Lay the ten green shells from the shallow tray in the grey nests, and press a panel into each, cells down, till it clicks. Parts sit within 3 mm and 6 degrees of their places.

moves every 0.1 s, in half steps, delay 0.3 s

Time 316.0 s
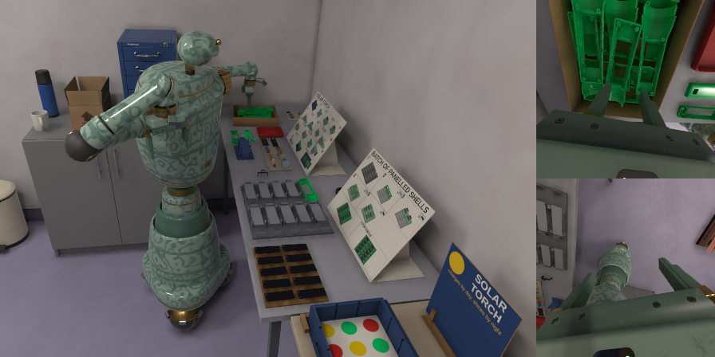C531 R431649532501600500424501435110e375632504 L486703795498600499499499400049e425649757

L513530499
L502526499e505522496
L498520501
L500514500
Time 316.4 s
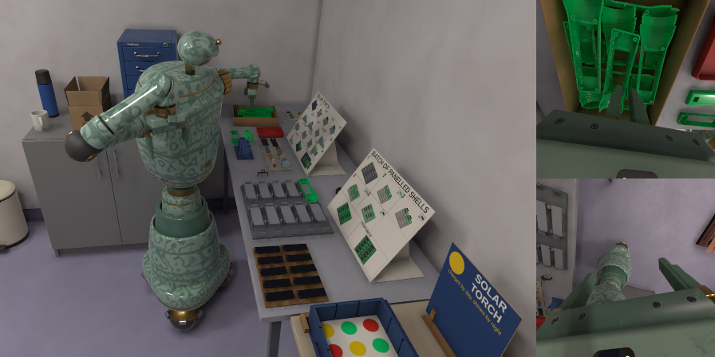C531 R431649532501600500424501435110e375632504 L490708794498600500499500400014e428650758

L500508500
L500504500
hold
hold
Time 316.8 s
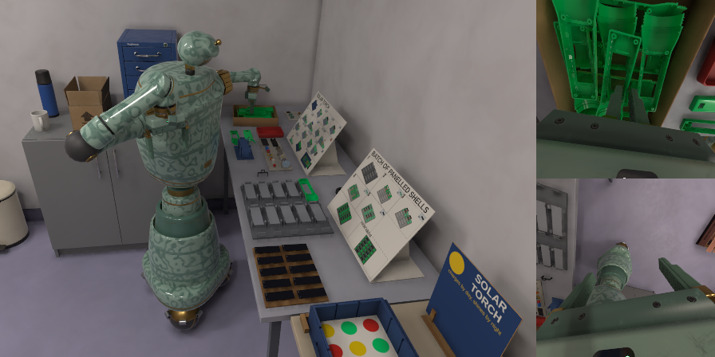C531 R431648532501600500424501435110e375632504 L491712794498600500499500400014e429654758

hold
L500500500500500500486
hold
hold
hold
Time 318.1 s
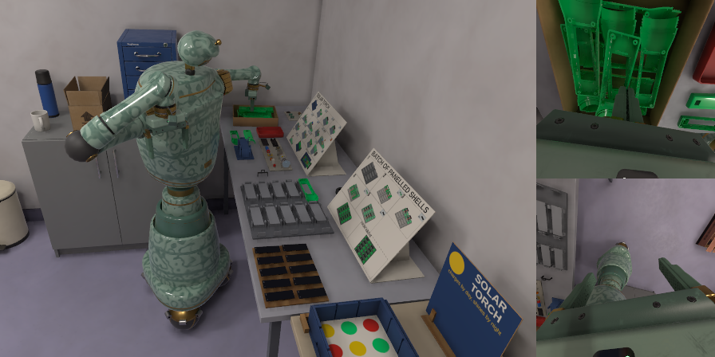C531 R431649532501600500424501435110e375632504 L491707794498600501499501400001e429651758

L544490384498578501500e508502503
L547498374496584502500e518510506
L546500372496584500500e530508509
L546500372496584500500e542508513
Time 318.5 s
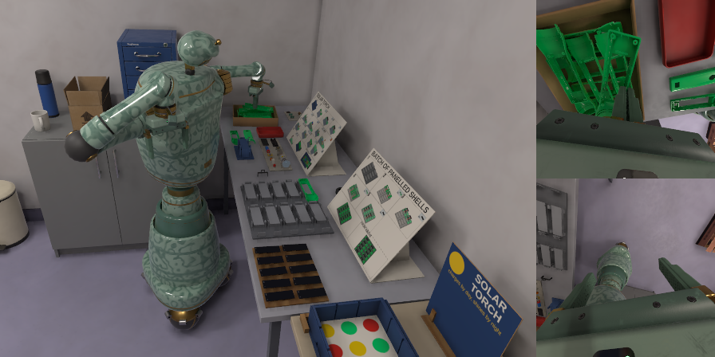C531 R431649532501600500424501435110e375632504 L497700778498600502463501407001e428648758

L544500373498584501500e556508515
L546500372498584501500e573504519
L546500372496584500500e589502515
L543500371496584500500e601498512
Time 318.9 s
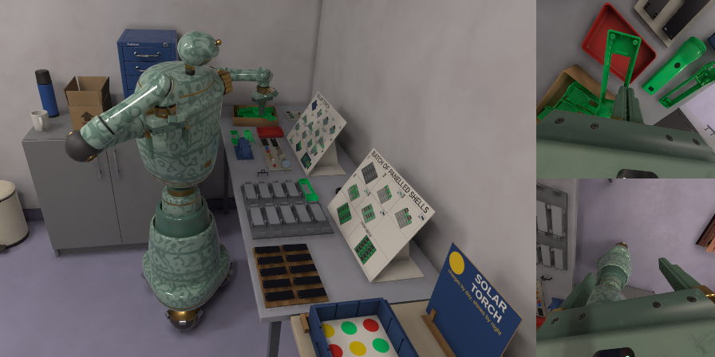C531 R431649532501600500424501435110e375632504 L506699752499600501417499444001e433649760

L543500371497584499500e613494506
L541500370497586499500e627484498
L541498370497586499500e638472487
L540498368497584499500
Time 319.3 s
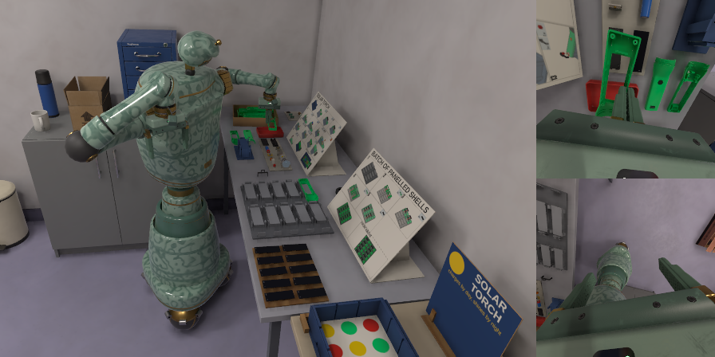C531 R431648532501600500424501435110e376632504 L514700726499600501400499501001e451649763

L540498368497584499500
L538498369497584499500
L536498370497584499500
L535498368497584499500e629438398
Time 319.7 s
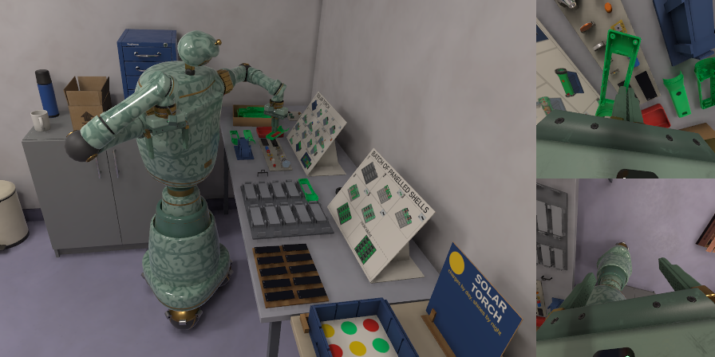C531 R431648532501600500424501435110e375632504 L522699699499600501418499558001e480643761

L535498368496584500500
L535498368496584500500
L533500367497584499500
L533498367497586499500
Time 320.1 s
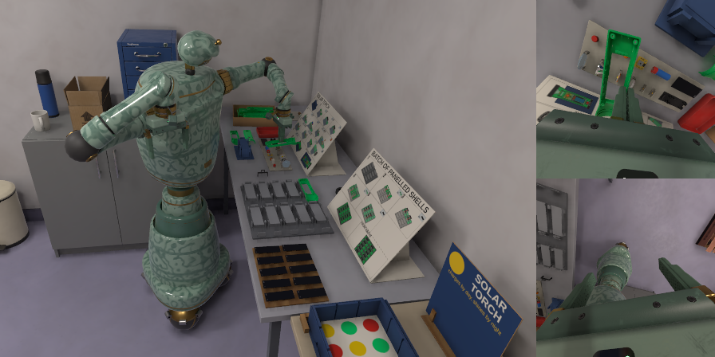C531 R431649532501600500424501435110e375632504 L529700672499600501465499594001e509630743

L531498368497584499500
L531498368497584499500
L530498366497584497500e531514374
L528498367497584497500e520518377
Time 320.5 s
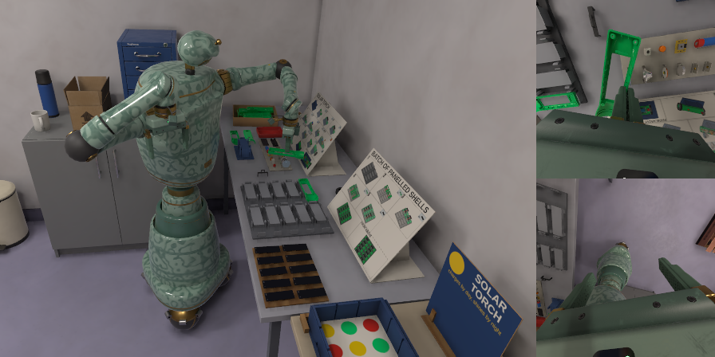C531 R431649532501600500424501435110e375632504 L536700646499600501525500597001e527625718

L527500367497584497500e510528379
L527502367497584499500e498532373
L525516383499574498500
L518534410498558496500
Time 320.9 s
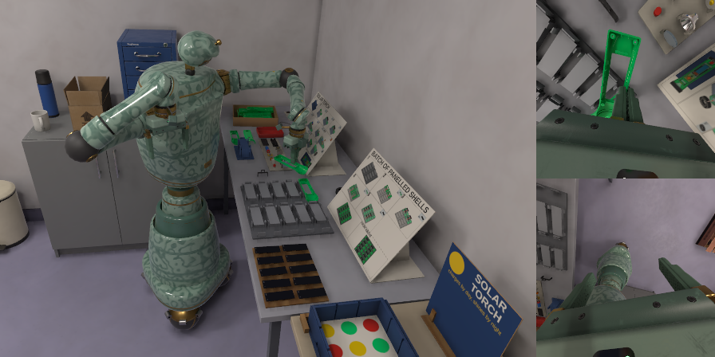C531 R431649532501600500424501435110e376632504 L542699618499600500575500566001e534628692

L513544444497538497500
L507540475
L503528492
L502516499499502498500
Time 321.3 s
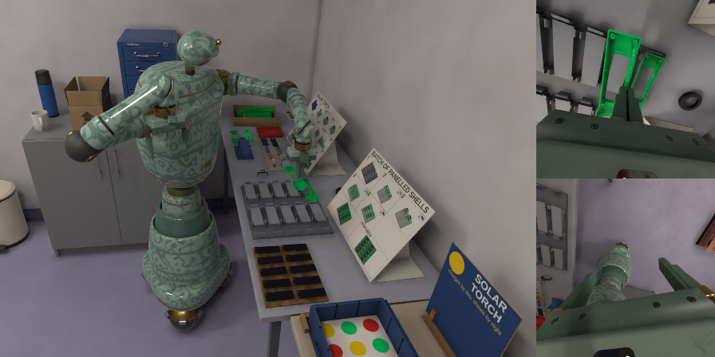C531 R431649532501600500424501435110e375632504 L546705596499600500597501524001e532636668

hold
hold
hold
hold
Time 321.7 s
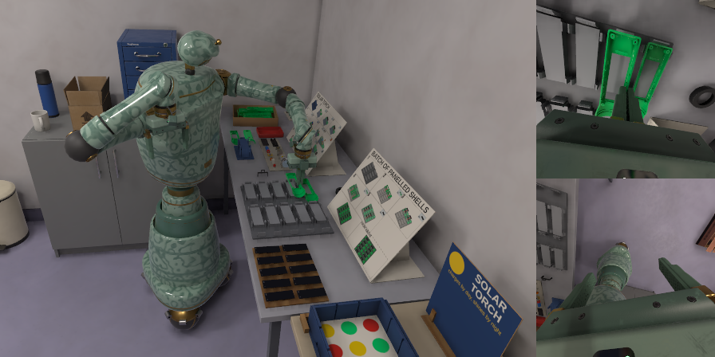C531 R431649532501600500424501435110e375632504 L546710595500600499598500519001e531641665

hold
L500510500499500503500
L500522500498500505500
L498528501
L497528499
L497522499498500501500
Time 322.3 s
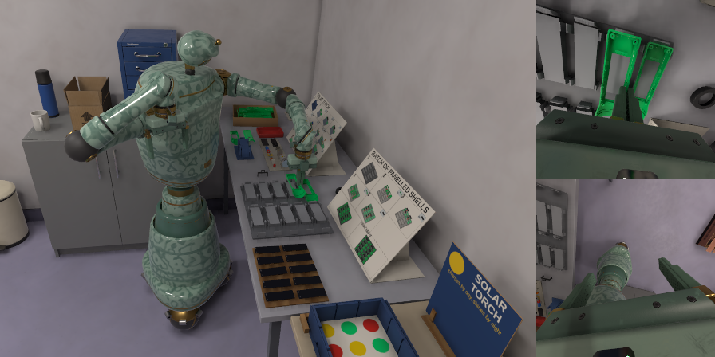C531 R431649532501600500424501435110e375632504 L547711595499600499598501519001e531642665

L498514501
L500508500
L500504500
hold
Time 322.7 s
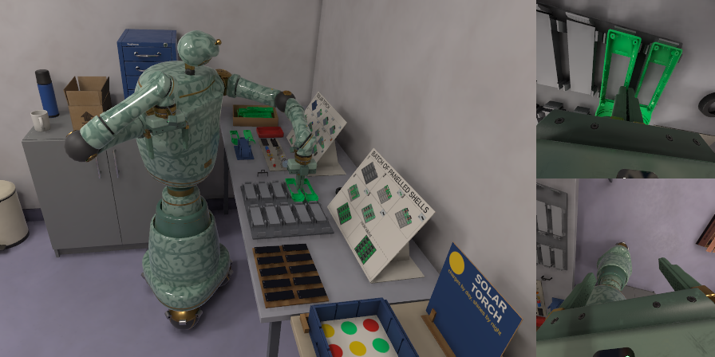C531 R431649532501600500424501435110e375632504 L546717595497600498598503519001e530646664

hold
hold
L500500500500500500511
hold
hold
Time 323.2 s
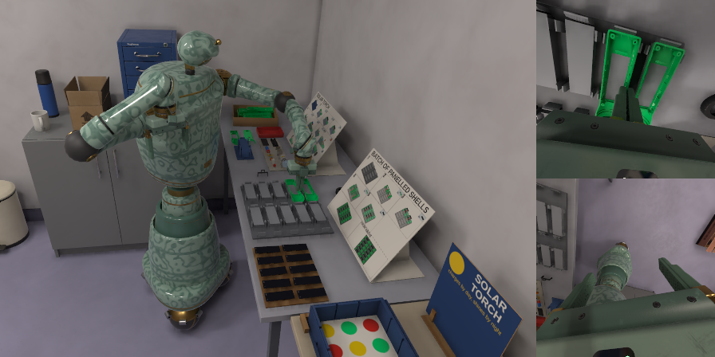C531 R431649532501600500424501435110e375632504 L546717595497600498598503519001e530647664

hold
L500492500
L501482502
L501466502
L501450502
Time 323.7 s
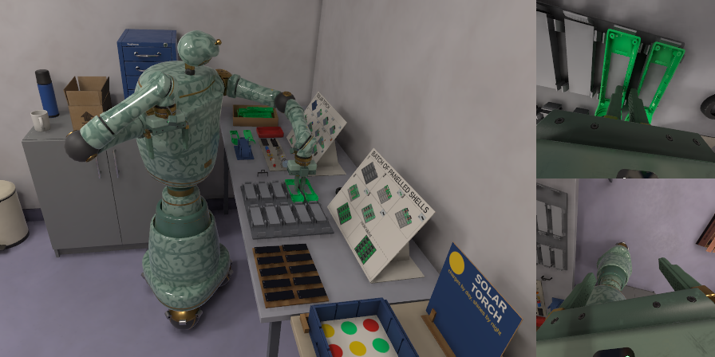C531 R431649532501600500424501435110e375632504 L546717594497600498598503519012e530647664

L499438513500494500500
L494430533502480499500e512446538
L487440566503460501500e515442567
L477464601503440501500e514448600
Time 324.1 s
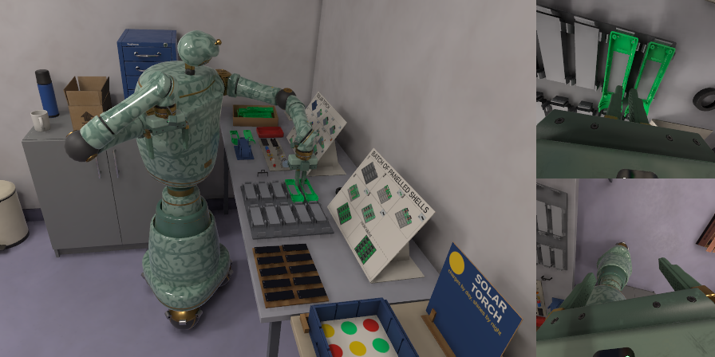C531 R431649532501600500424501435110e375632504 L547709595497600498598503519012e531643665

L472488625503428503500
L469498632503422503500
L469500632503420503500
L468500631505420502500
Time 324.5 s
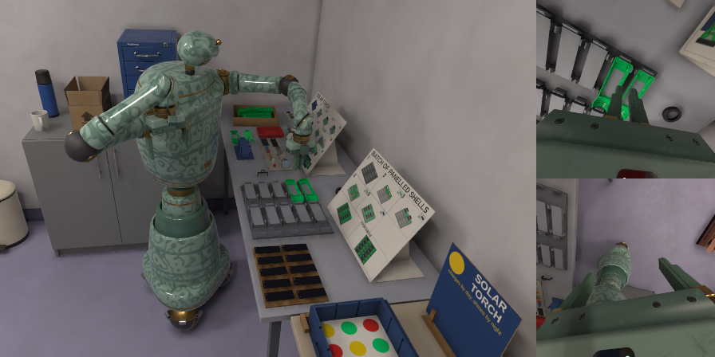C531 R431649532501600500424501435110e375632504 L544700610498600498587502549012e534633679

L468500631505420502500
L469500632505418502500
L469502632503418503500e443490622
L467502633503420501500
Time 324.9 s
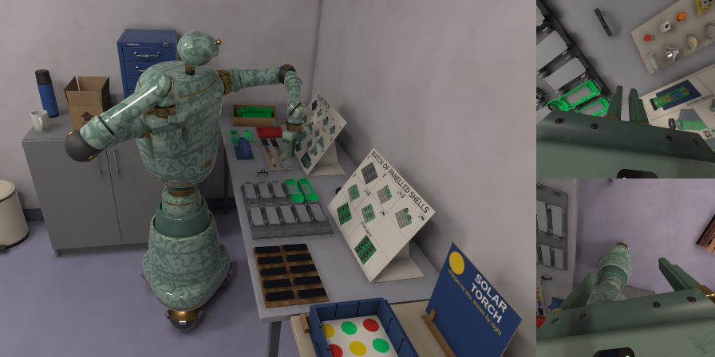C531 R431649532501600500424501435110e375632504 L538699637498600499547502588012e532627705

L467500633504422500500
L467500633505420502500
L469502632505420502500
L469502632504420500500
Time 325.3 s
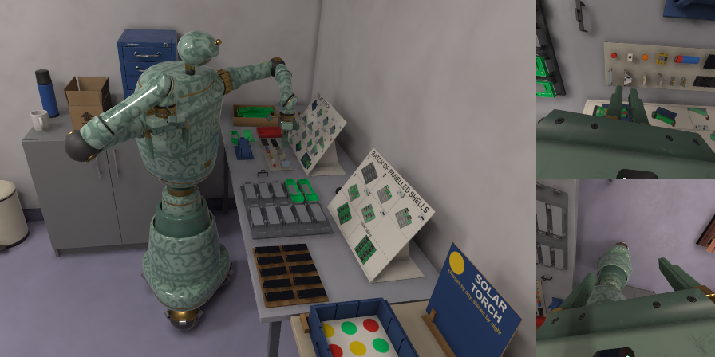C531 R431649532501600500424501435110e375632504 L531699664499600499491501600012e520626731

L469502632504420500500
L466502631504420500500
L466502631504420500500e360560539
L469502632506420500500e367552524
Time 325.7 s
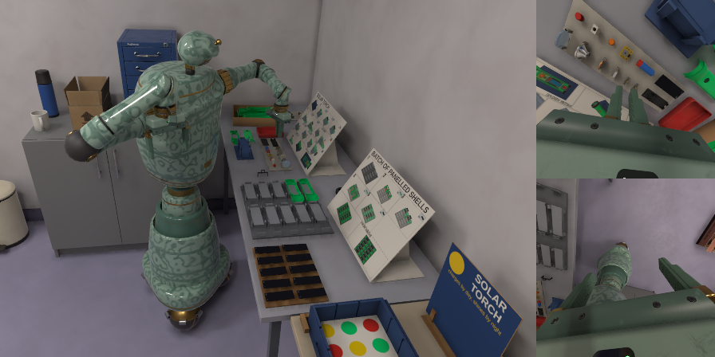C531 R431649532501600500424501435110e375632504 L525699691499600500439500579012e497635753

L469502632506420500500e378538510
L467500633504420500500e386522502
L467500633504420500500e399512497
L467500633504420498500e414502493
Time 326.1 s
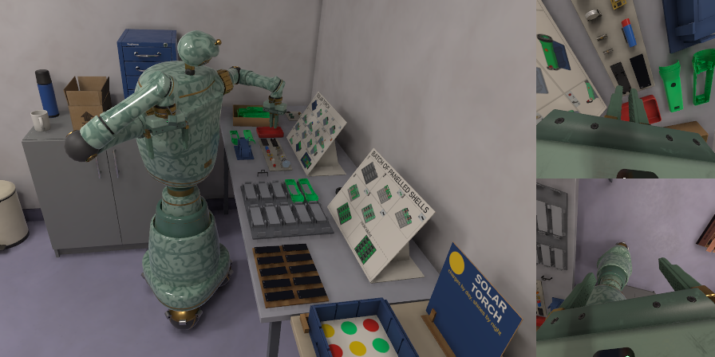C531 R431648532501600500424501435110e375632504 L520699718499600501406499533012e467648763

L467500633504420498500e431500490
L467500633504420498500e441498490
L467500633504420498500e458496492
L467500633506420498500e472496495
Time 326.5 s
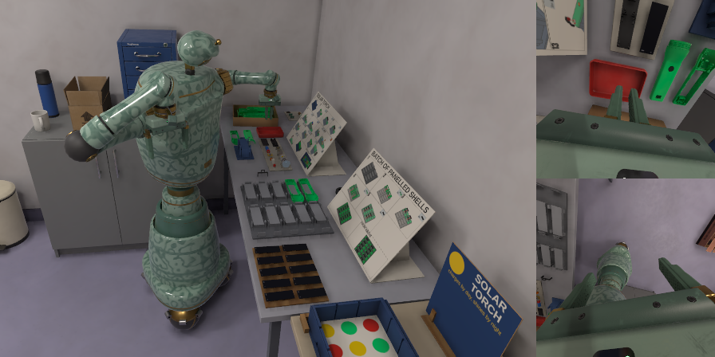C531 R431649532501600500424501435110e375632504 L513699745499600501403500477012e446652762

L466500631506420498500e483496496
L466500631504420498500e496494500
L467500633503420497500e506492504
L469500632503420497500e518492506
